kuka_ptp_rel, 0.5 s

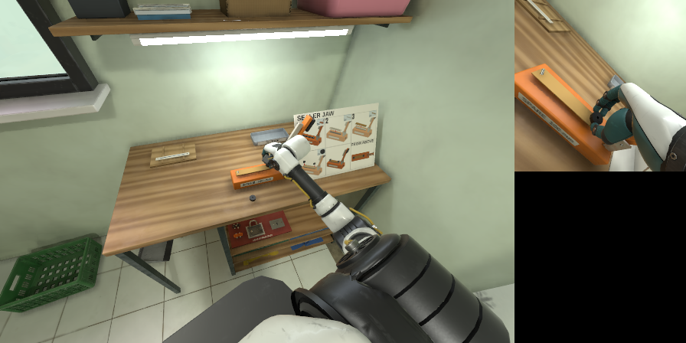R joints 10 38 103 28 -64 14, 518 -426 887, 15 -3 -99, 98 -10 15, 19, tips 15 30 124, 24 64 126, 6 64 125, -10 42 56, -22 41 51. Torso joints 349. Base. Head -34 45. Camera 75 -52 1449, 56 -39 -73, -56 -83 2

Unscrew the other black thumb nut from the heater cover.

PTP_REL {A1 -0.25, A2 0.52, A3 0.01, A4 1.05, A5 0.28, A6 -0.10}
GRIP(4.6)
SET_thumb({thumb_x -0.8, thumb_y -12.4, thumb_z 4.8})
SET_index({index_x 1.6, index_y 7.2, index_z 2.5})
SET_middle({middle_x 0.1, middle_y 5.7, middle_z 2.4})
